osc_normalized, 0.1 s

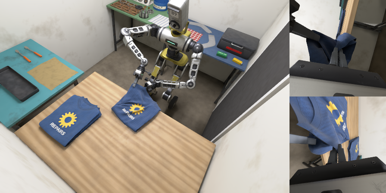R 571 -56 881, 83 14 -53, 52 10 85, 5. L 544 -27 796, 92 -38 4, 3 -2 -100, 3. Base. Camera 1250 403 1841, -53 -28 -80, -55 83 8

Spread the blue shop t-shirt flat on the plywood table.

[0.000, 0.000, 0.000, 0.000, 0.000, 0.000, 0.88, 0.006, 0.021, 0.000, 0.001, 0.000, 0.014, 1.00, 0.000, 0.000, 0.000]
